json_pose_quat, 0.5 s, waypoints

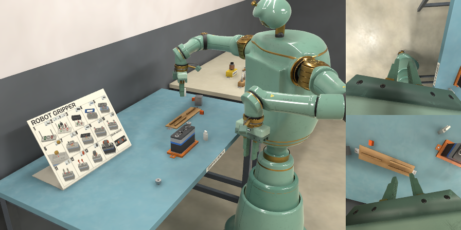R 368 -339 182, 0 -1 -100, 26 96 -1, 32. L 364 340 187, 1 0 -100, 41 -91 0, 23. Base. Camera 977 1304 845, -29 -86 -41, -94 33 -2
{"right": {"position": [0.368, -0.339, 0.182], "rotation": [0.001, -0.132, -0.991, 0.005], "gripper": 0.032}, "left": {"position": [0.364, 0.340, 0.187], "rotation": [0.001, 0.978, 0.208, 0.003], "gripper": 0.023}, "base": [0.000, 0.000, 0.000]}

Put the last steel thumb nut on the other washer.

{"base": [0.016, 0.037, -0.214]}
